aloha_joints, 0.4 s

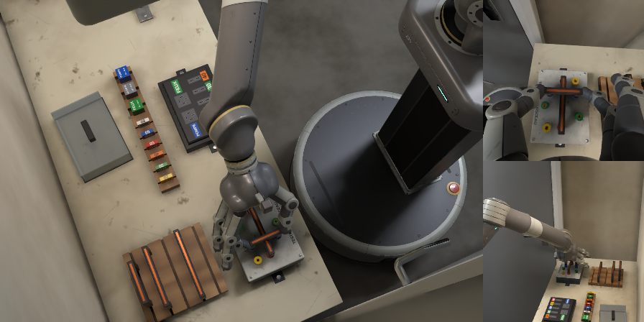R joints 48 73 57 111 -44 32 10, 549 159 93, 1 63 -77, 100 -1 0, 64, tips 0 -45 175, 30 95 177, 0 42 178, -30 94 176. Torso joints 939. Camera 691 348 1256, -13 -29 -95, -91 41 0
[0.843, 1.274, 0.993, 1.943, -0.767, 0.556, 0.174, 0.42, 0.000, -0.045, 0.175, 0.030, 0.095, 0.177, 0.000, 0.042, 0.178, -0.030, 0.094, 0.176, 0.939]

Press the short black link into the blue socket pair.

[0.830, 1.293, 0.974, 1.927, -0.772, 0.546, 0.170, 0.32, 0.000, 0.000, 0.158, 0.030, 0.095, 0.177, 0.000, -0.024, 0.144, -0.030, 0.095, 0.176, 0.938]
